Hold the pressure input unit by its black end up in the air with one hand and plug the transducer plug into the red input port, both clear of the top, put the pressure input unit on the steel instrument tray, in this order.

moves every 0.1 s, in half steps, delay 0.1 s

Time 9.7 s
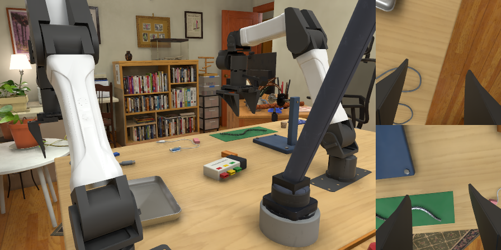C512 R552545479500600500416499446075 L428550398500600501417501445075

hold
L518502504501508502500
L546504510504518503500
L578506521506532504500
L602506529509542504500
L617508535509548504500
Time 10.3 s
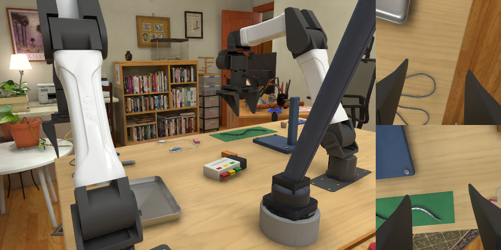C512 R552545479500600500416499446075 L441551402499600504408501460075

L622508536509550504500
L625510537508552503500
L625508537510552502500
L626508539510554502500
L627506541509554500500
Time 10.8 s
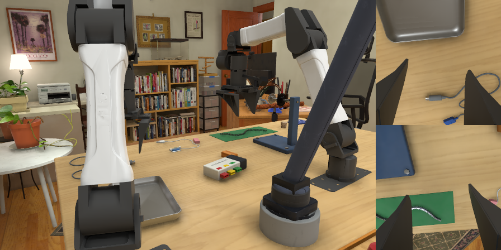C512 R552545479500600500416499446075 L471553410501599512400501499075

L627506538509552500500
L627508538509552500500
L629510537508552498500
L627512538509552495500
L626514536509552495500
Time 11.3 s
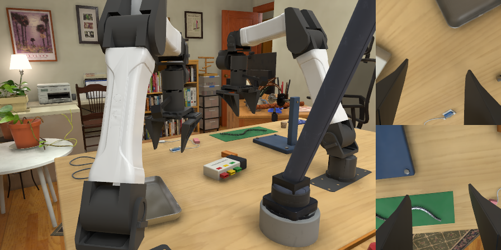C512 R552545479500600500416499446075 L500555419508598517408500539075

L626516535507552496500
L618516529505548497500
L608516526504544495500
L585516517503536496500
L565514514501528497500
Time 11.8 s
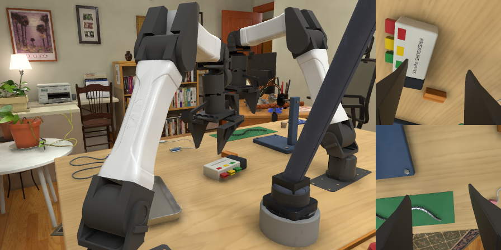C512 R552545479500600500416499446075 L526558426517597518428500569075

L544510507499518498500
hold
L508502498500504500500
hold
hold
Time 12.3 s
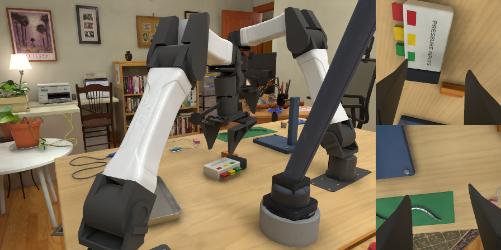C512 R552545479500600500416499446075 L532560427519597517433500575075

L516502505503500496500
L541506515508496489500
L557520520511494486500
L560540521511494486500
L548552514507496487500
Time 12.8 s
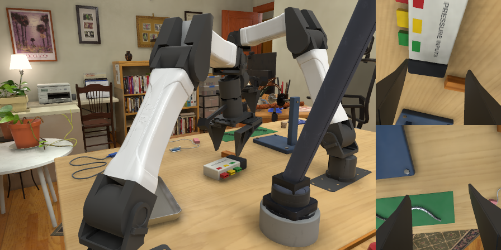C512 R552545479500600500416499446075 L539562429525594522432501573075

L530552507
L516542501502498495500
L507530501
L503518501
hold
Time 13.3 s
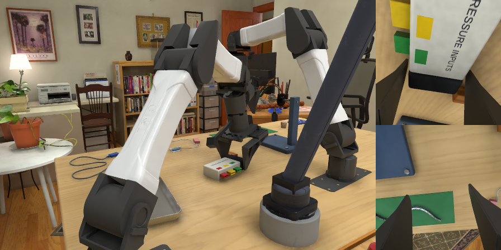C512 R552545479500600500416499446075 L544571431528592526431501572075

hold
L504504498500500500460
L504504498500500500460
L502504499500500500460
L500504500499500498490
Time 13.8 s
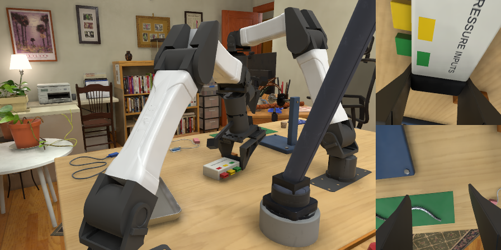C512 R552545479500600500416499446075 L544571431528592526431501572058

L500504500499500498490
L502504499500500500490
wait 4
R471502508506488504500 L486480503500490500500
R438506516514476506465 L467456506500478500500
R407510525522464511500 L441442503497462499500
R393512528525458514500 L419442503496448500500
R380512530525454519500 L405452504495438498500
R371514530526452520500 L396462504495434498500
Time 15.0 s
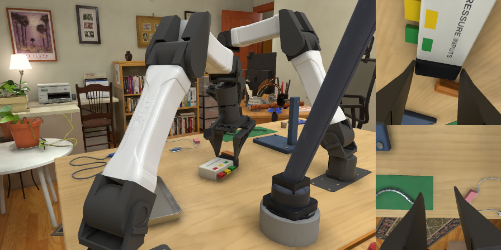C512 R535547484490599512431502428040 L532562432521593530415503552059

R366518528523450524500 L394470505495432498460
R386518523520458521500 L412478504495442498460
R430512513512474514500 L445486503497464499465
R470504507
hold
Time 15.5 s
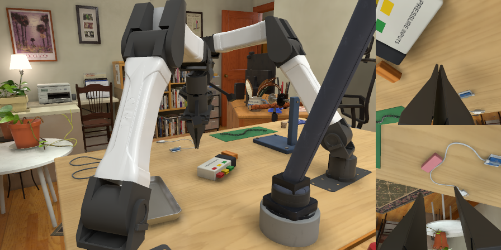C512 R512550489472594521454506411040 L514557433510594533401505513000

hold
R500500500500500500500 L500500500500500500500
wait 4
R501500502 L502500499500502500540
R512500510500504500500 L517500498500512500540
R522500520500508500500 L536500495500526500540
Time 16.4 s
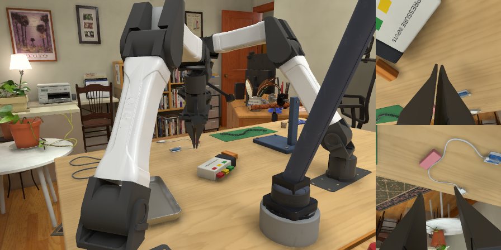C512 R512549490471593522454507411040 L515557433510594533401505514026

R533500530500510500500 L554502492500540500540
R540498538501512502500 L566504489500548500531
R540498538501514502500 L568506488500548500500
R535498538501512502500 L563508488500544500500
R527498531500510500500 L551510490500536500500
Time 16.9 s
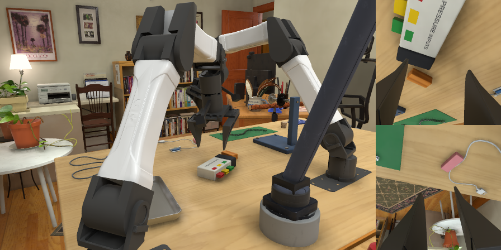C512 R520550497473593524447507416040 L527557432520593530410505544075

R520500526500508500500 L540510491500528500500
R514502513 L524506494500518500500
hold
R503502501 L503502496
hold
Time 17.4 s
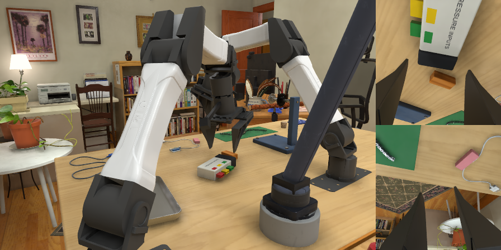C512 R523549501474593526443507418040 L534558431525593527418505557075

L501506497
L506518504501500502500
L510532511503498501500
L512540514
L508542512503498501500
L506538508
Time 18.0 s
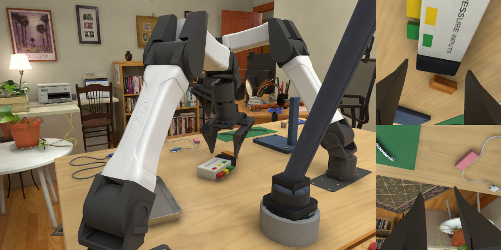C512 R523549501474593526443507418040 L535563432524593528418504557075

L502532504
L502526504
L501520502
L499514503
hold
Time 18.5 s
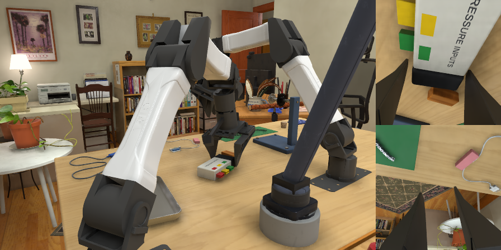C512 R523549501474593526443507418040 L536569433524593529418503557075

hold
L500504500500498500460
L500504500500498500460
L500502500500498500460
L501502502500500500490
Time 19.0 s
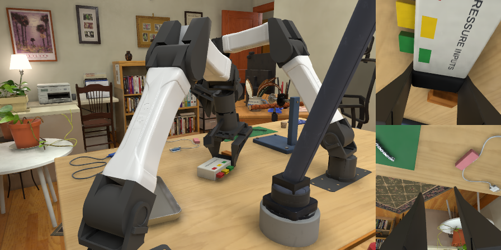C512 R523549501474593526443507418040 L536570433524593529418504557057

L499502503500500500490
L501502502500500500490
L500502500
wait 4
L488476504500490500500
R495504498501498502500 L474448507500478500500
R466506495503488505500 L454430510499462498500
R432510494507476510500 L435430513496446497500
R396514490510462515500 L423444512495436496500
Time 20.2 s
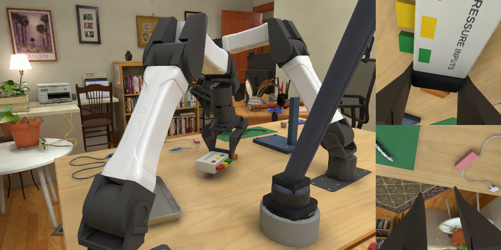C512 R520550500472592526446507416040 L530561435519593532410504542057

R371520490513454520500 L416454512495430496500
R359522487513450525500 L414466508495428496500
R358526485513448525500 L414476508495428494500
R367532482510452524500 L417482509495430494500
R385538482506458521500 L420486510497432495500
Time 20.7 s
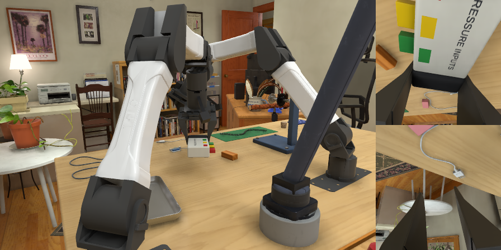C512 R491555498448583520478509403040 L511554437504594534401509488057

R411542485504468516500 L428488508497438495500
R436538490502476513500 L438490507499448494500
R464526496 L453494504498460496500
L462494504499468498500
L478494500499480498500
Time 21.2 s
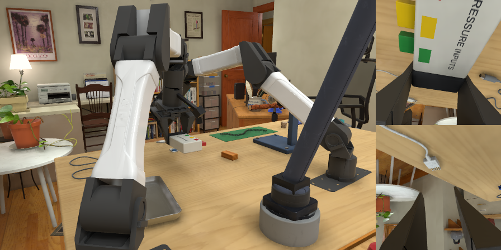C512 R475562496438577510496510401040 L496552439493594532415512449057

R496500500
L497498499
hold
R496504502501496502493
R496522506495490507500
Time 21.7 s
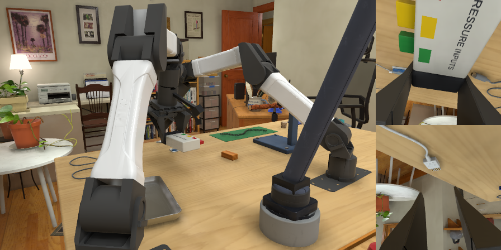C512 R475563496437577510497510401036 L494552440492595532418512444057

R495540512490482512500
R497552513488484513500
R500552509490488507500
R500540504
R499528503
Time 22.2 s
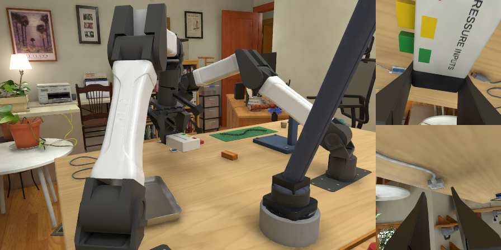C512 R475572498432574498506503400033 L494552440492595532418512444057

R497516504501498502500
R499516503
R499516503503500501467
hold
hold
